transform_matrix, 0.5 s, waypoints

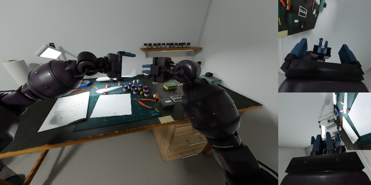R 736 243 257, 19 97 -16, -21 -12 -97, 13. L 703 309 261, 83 -52 -20, 27 6 96, 94. Camera 366 48 387, 72 46 -52, 54 -84 0
right matrix: 0.959 -0.210 0.190 0.736 -0.218 -0.121 0.968 0.243 -0.181 -0.970 -0.162 0.257; gripper: 0.013
left matrix: 0.489 0.272 0.829 0.703 0.851 0.060 -0.522 0.309 -0.192 0.961 -0.202 0.261; gripper: 0.094

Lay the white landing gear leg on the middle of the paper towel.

right matrix: 0.948 -0.237 0.212 0.730 -0.236 -0.078 0.969 0.251 -0.213 -0.968 -0.130 0.262; gripper: 0.010
left matrix: 0.476 0.278 0.834 0.708 0.849 0.101 -0.519 0.306 -0.229 0.955 -0.188 0.259
